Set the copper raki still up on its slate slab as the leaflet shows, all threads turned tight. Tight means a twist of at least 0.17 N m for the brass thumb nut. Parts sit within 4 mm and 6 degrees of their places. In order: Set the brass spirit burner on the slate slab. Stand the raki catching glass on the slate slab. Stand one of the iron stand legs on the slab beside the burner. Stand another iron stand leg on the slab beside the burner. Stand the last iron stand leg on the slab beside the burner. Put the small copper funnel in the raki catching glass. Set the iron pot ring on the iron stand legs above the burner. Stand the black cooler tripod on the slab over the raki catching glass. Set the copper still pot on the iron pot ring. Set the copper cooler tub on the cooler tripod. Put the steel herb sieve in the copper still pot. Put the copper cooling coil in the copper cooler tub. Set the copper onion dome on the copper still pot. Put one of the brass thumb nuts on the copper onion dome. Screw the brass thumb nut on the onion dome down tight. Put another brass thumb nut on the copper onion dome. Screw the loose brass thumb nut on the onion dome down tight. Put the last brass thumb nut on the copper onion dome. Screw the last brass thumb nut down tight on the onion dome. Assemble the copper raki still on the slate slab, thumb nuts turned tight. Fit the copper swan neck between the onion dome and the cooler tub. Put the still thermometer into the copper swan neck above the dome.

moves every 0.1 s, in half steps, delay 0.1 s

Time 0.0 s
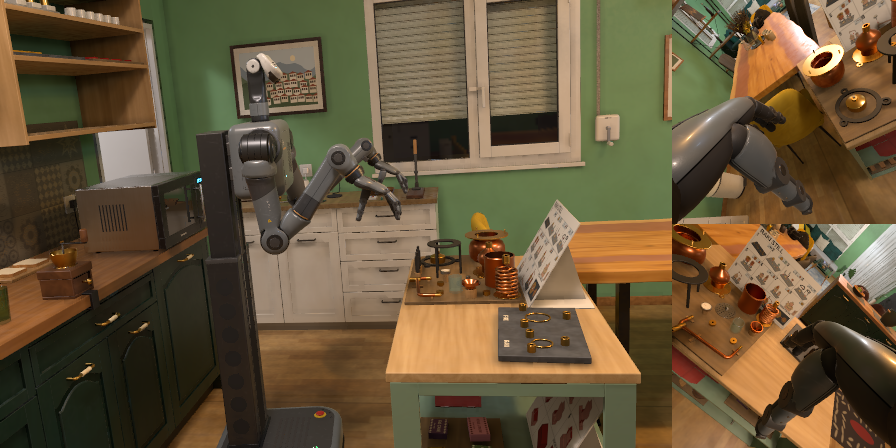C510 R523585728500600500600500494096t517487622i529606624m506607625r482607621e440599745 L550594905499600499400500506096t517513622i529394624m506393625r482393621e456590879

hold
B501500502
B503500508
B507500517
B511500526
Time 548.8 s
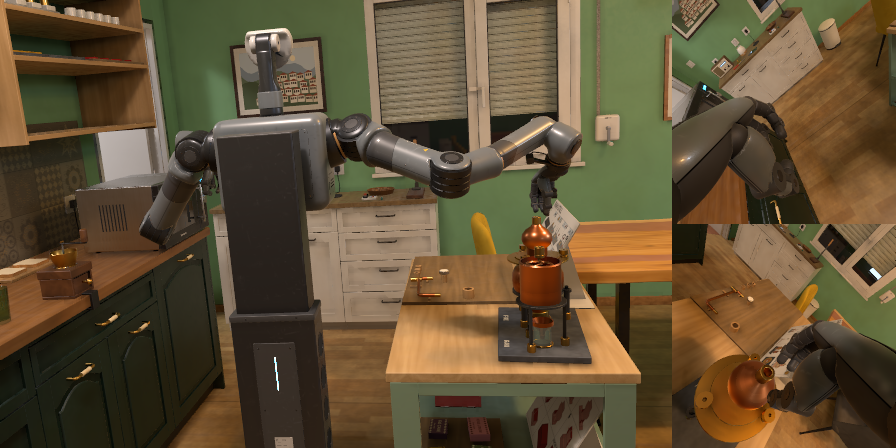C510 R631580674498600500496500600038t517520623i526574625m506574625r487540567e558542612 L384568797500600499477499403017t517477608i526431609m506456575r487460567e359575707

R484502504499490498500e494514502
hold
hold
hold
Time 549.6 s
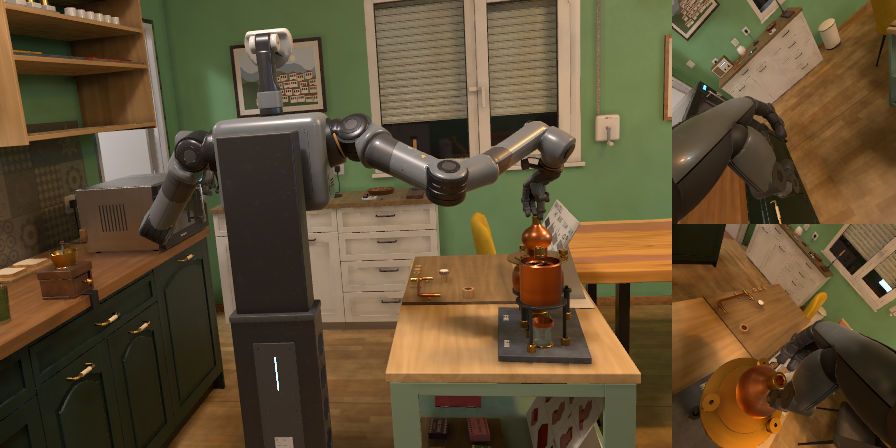C510 R628584676499600500490500599038t517520623i526574625m506574625r487540567e556546613 L384568797500600499477499403017t517477608i526431609m506456575r487460567e359575707

R500516500
hold
R498500501
hold
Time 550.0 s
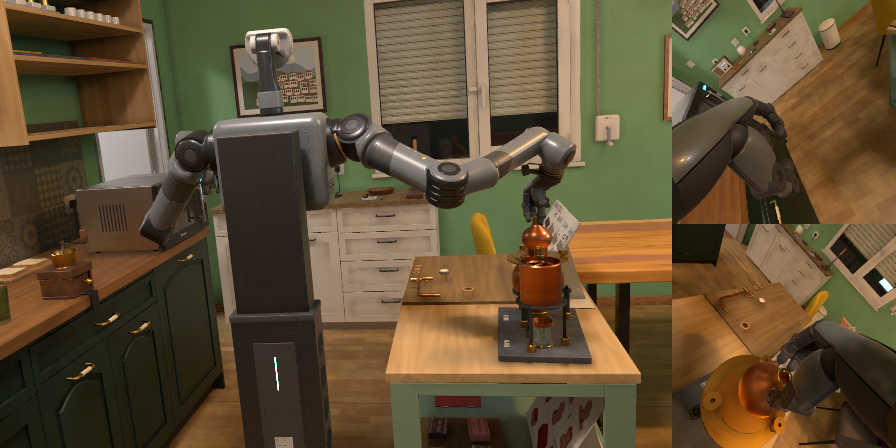C510 R628587676499600500490500599038t517520623i526574625m506574625r487540567e556548613 L384568797500600499477499403017t517477608i526431609m506456575r487460567e359575707

Rt500503500i500497500m500497500
Rt500505500i499495500m500494500
Rt500505500i499494500
Rt500504500i499494500m500494500
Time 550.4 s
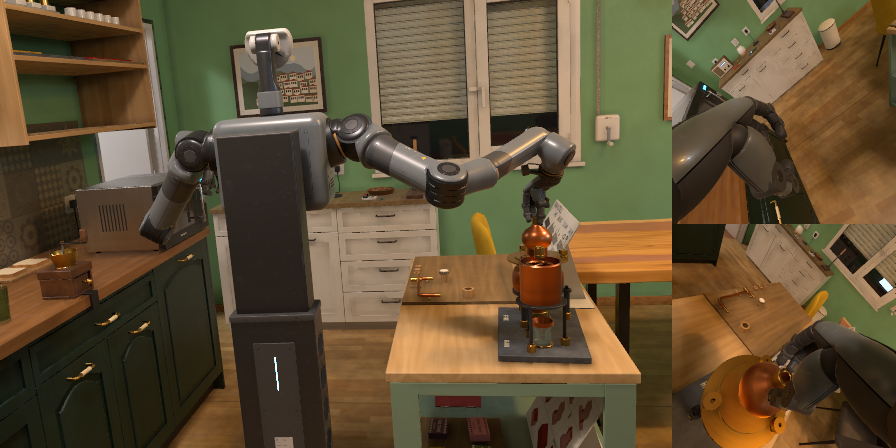C510 R628587676499600500490500599031t517523623i526571625m506570625r487540567e556548613 L384568797500600499477499403017t517477608i526431609m506456575r487460567e359575707

Rt500504500i499494500m500494500
Ri499494500m500494500
Rt500503501i499494500m500494500
Rt500504500i499494499m500494499
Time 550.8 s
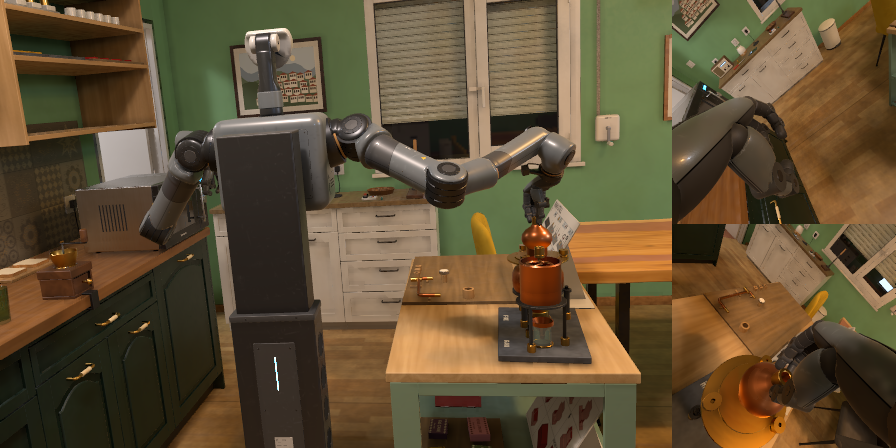C510 R628587676499600500490500599020t517527623i525563625m506563625r487540567e556548613 L384568797500600499477499403017t517477608i526431609m506456575r487460566e359575707

Rt500502500i499494500m500494500
Rt501508498i500495499m500496498
Rt503525491i499488495m500489494r500500497
Rt505539482i499482491m500483489
Rt506542479i498480490m500481489r500500497
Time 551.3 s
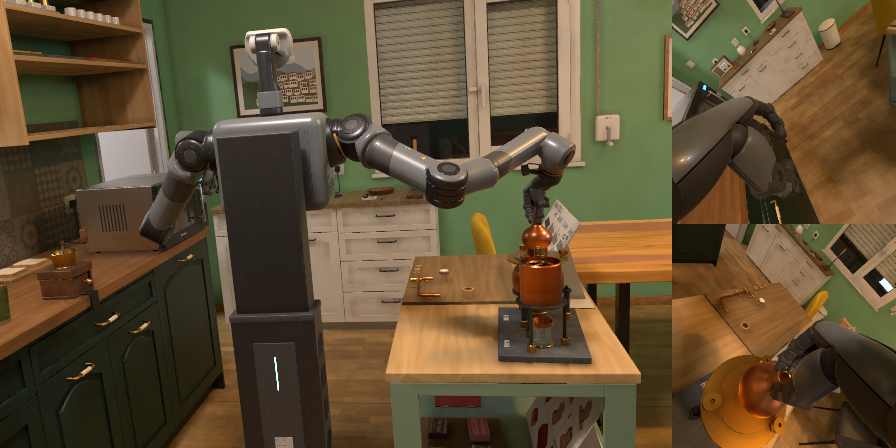C510 R628587676499600500490500599014t517529623i525559625m506560624r487540565e556548613 L384568797500600499477499403017t517477608i526431609m506456575r487460567e359575707

Ri498479491m500480490r500500497
Rt506540480m500479489r500500497
Rr500500497
Rr500500497
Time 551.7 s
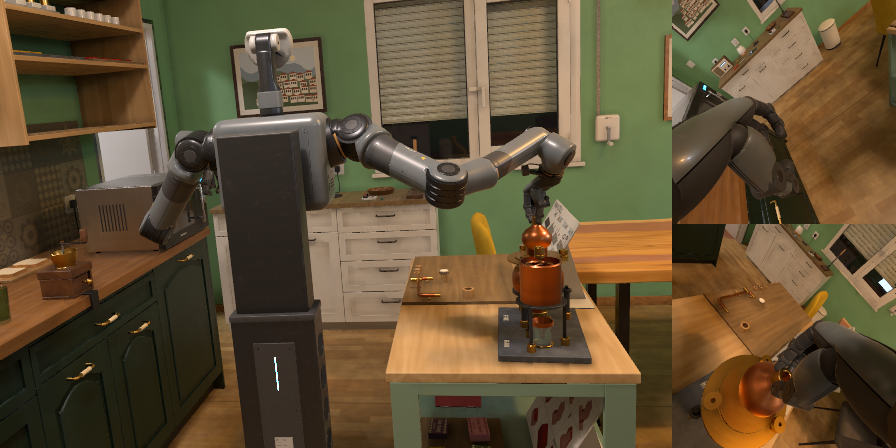C510 R628587675499600500490500599013t516530623i525559625m506560624r487540562e556548613 L384568797500600499477499403017t517477608i526431609m506456575r487460567e359575707

hold
Rr500501497
hold
R501498502
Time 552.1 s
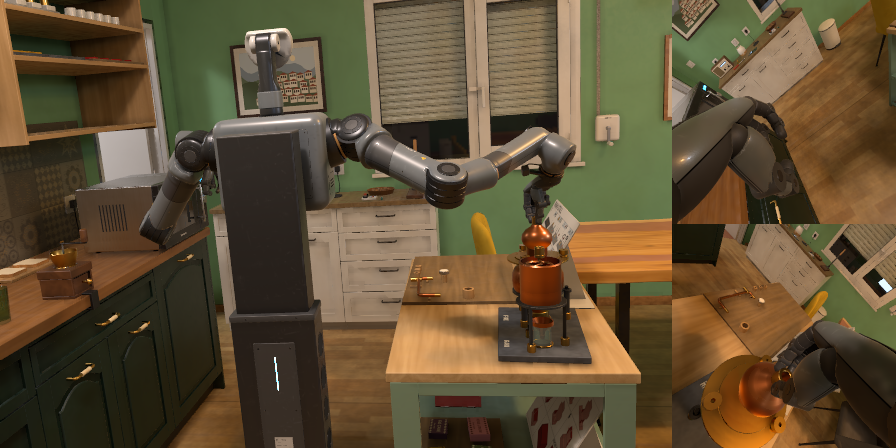C510 R628587675499600500490500599013t516530623i525559625m506560624r487540559e556548613 L384568797500600499477499403017t517477608i526431609m506456575r487460567e359575707

Rr500501499
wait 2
R501492502
R501486502
R501480502
R498476501500498500500
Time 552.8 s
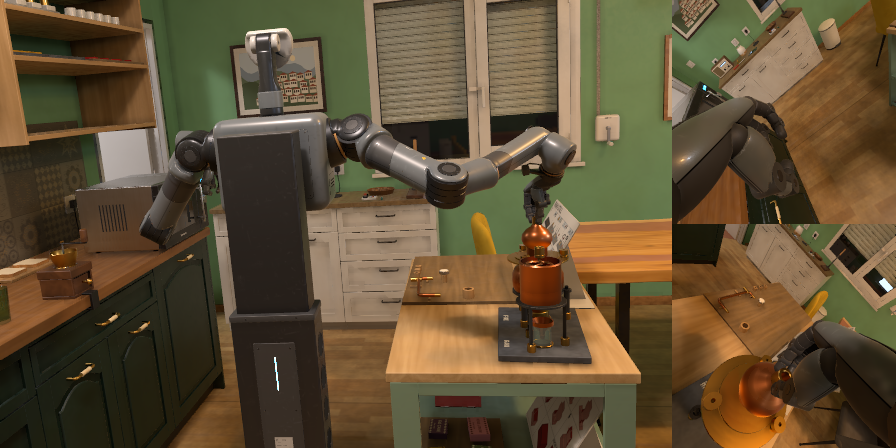C510 R628587676499600500490500599013t516530623i525559625m506560625r487542557e556548613 L384568797500600499477499403017t517477608i526431609m506456575r487460567e359575707

R494476500
R491478499
R490480497
R493484498
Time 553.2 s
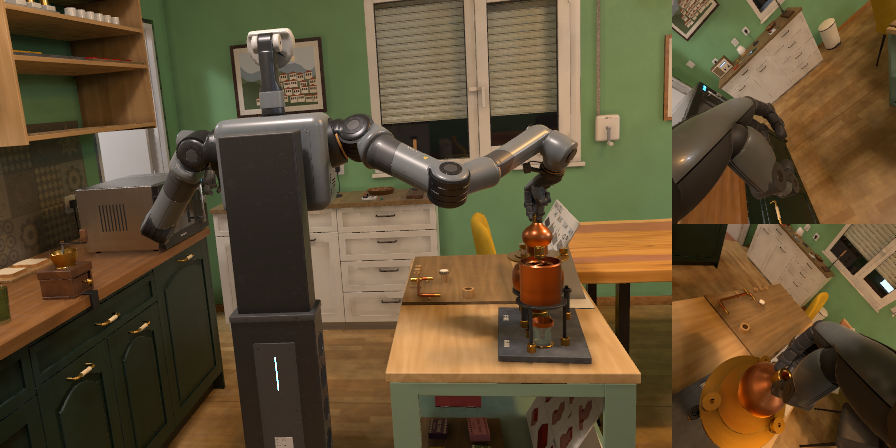C510 R628585676498600500489500599013t516531623i525560625m506560625r487542557e556547613 L385567797500600499477499403017t517477608i526431609m506456575r487460567e359575707

R496476499
hold
hold
hold
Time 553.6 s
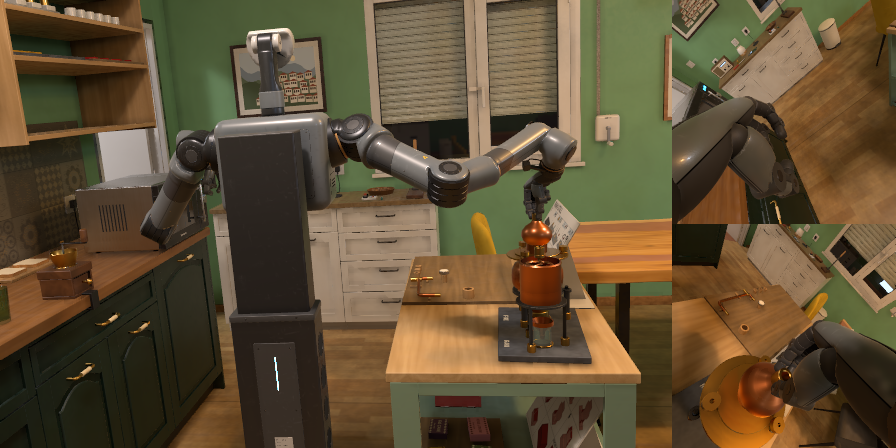C510 R628584676498600500489500599013t516531623i525560625m506560625r487542557e556547613 L384567797500600499477499403017t517477608i526431609m506456575r487460567e359575707

hold
hold
R493484498
R491482499
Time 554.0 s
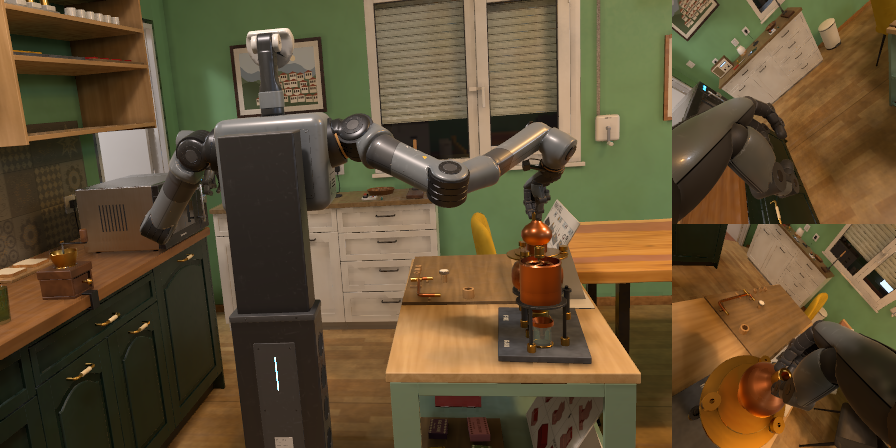C510 R628584676498600500489500599013t516531623i525560625m506560625r487542557e556547613 L384567797500600499477499403017t517477608i526431609m506456575r487460567e359575707

R491482499
hold
hold
hold
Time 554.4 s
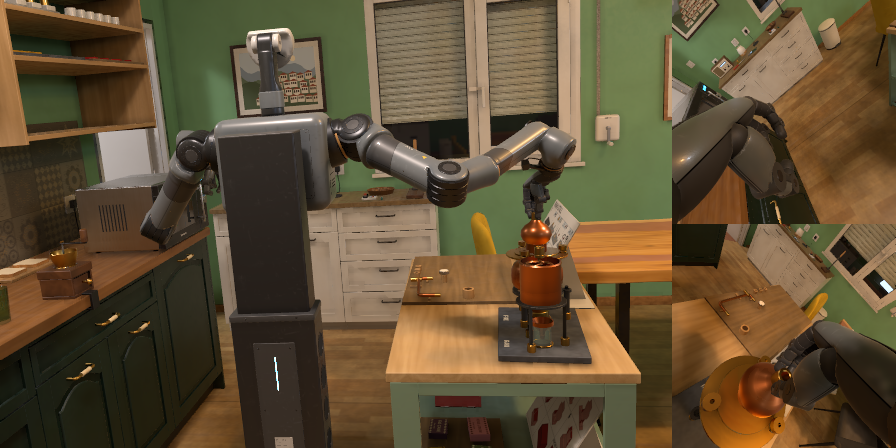C510 R628583675498600500489500599013t516531623i525560625m506560625r487542557e556547612 L384568797500600499477499403017t517477608i526431609m506456575r487460567e359575707

hold
hold
hold
hold
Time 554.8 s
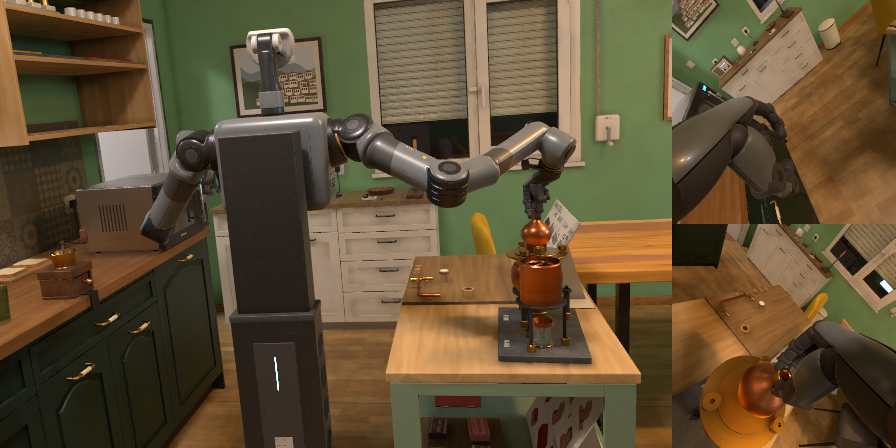C510 R628583675498600500489500599013t516531623i525560625m506560625r487542557e556547612 L385568797500600499477499403017t517477608i526431609m506456575r487460567e359575707

R493490498
R493494498
R496498499
R496500499
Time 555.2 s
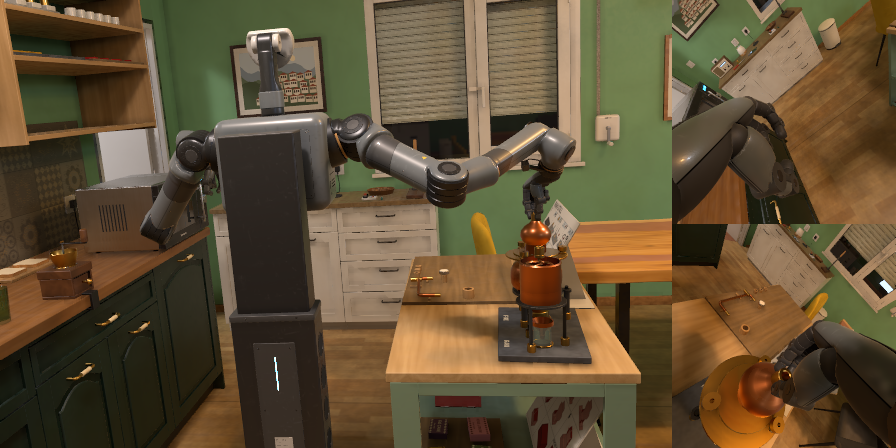C510 R627584675498600500489500599013t516531623i525560625m506560625r487542557e555547612 L384568797500600499477499403017t517477608i526431609m506456575r487460567e359575707

R495502498
R494506496
hold
hold
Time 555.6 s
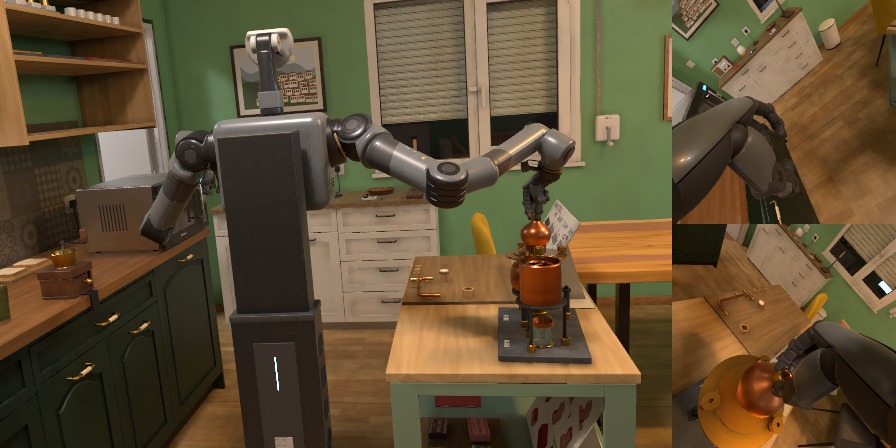C510 R628584676499600501489499599013t516531623i525560625m506560625r487542557e556548613 L384568797500600499477499403017t517477608i526431609m506456575r487460567e359575707

hold
R499488498500500500500
hold
hold
hold
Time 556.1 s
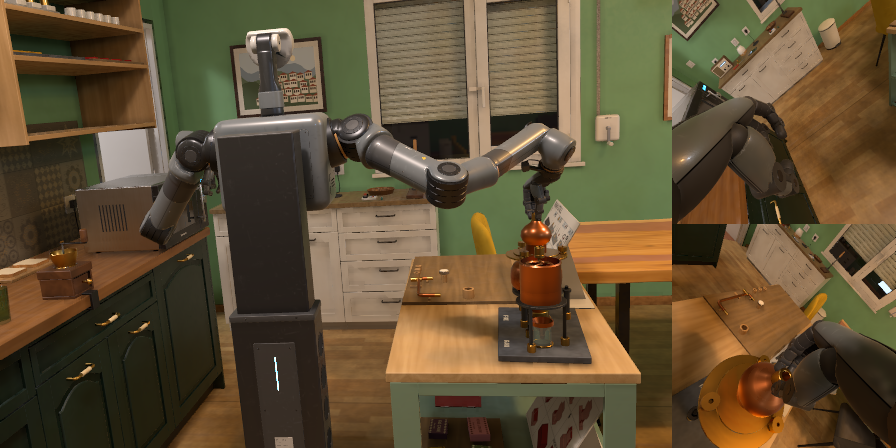C510 R628584676499600501489499599013t516531623i525560625m506560625r487542557e556548613 L384568797500600499477499403017t517477608i526431609m506456575r487460567e359575707

hold
R492482501
hold
R496496499t505537483i498480491m500481489r500501499
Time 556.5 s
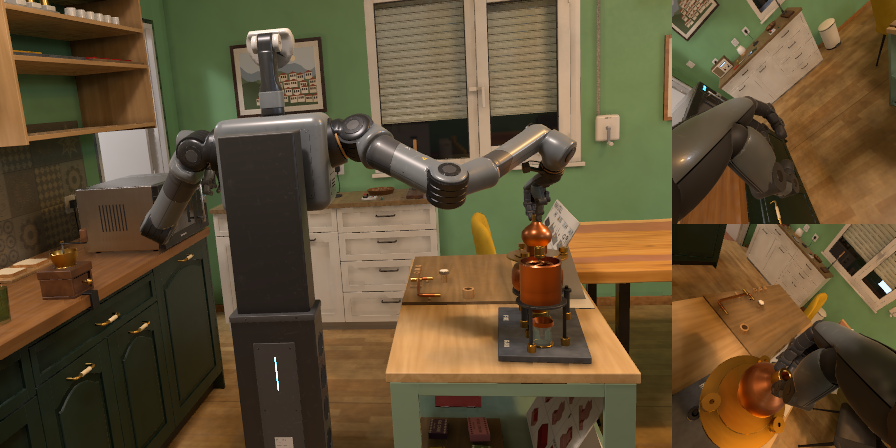C510 R628585676499600501489499599013t516531623i525560625m506560625r487542557e556548613 L384567797500600499477499403017t517477608i526431609m506456575r487460567e359575707

R495502498t502517495i499491497m500491496
R492504496498500501500t500499500i500501500m500500501r500499500
R492498496m500501500r500499501
Rt500499500i500502500m500502500
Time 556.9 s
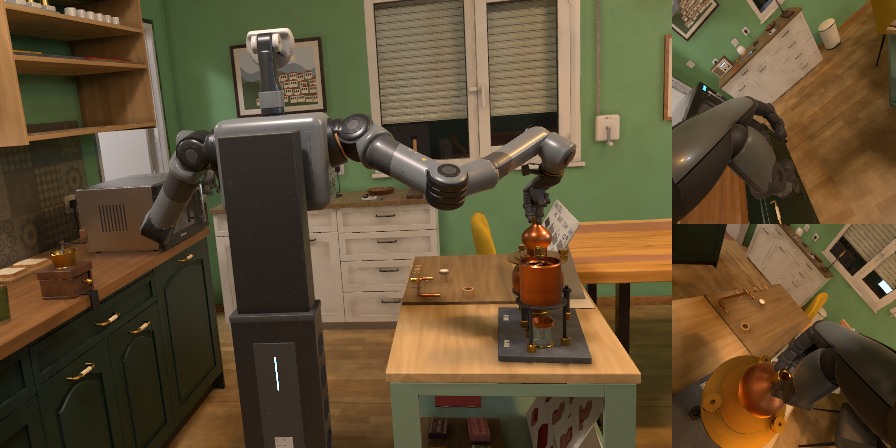C510 R628587676499600501489499599015t516529623i525560625m506561625r486543556e555548613 L384567797500600499477499403017t517477608i526431609m506456575r487460567e359575707

Rt500499500i500502500m500502499
Rt500497499i500504500m500503499
Rt501492500i501509500m500509499r500499504
Rt501490500i501511500m500513499r500499505
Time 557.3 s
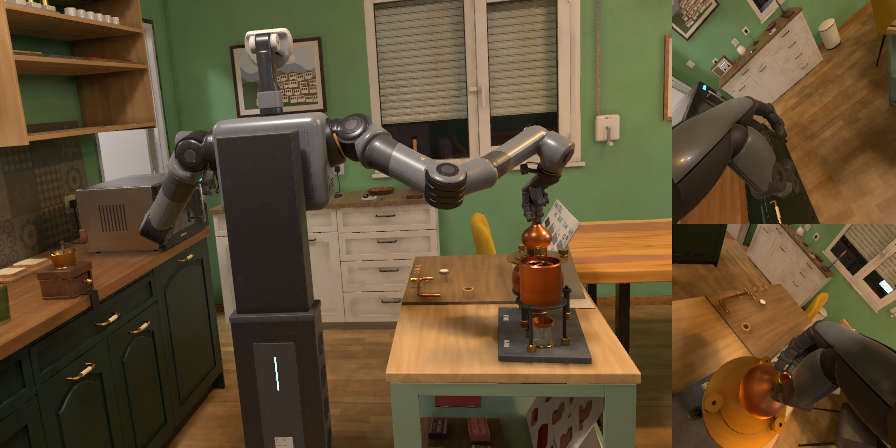C510 R627586675499600500489500599021t515527623i525563625m506565625r487542557e555548613 L384568797500600499477499403017t517477608i526431609m506456575r487460567e359575707

Rt501494500m500509499r500498506
Rm500503500r500499506
hold
hold
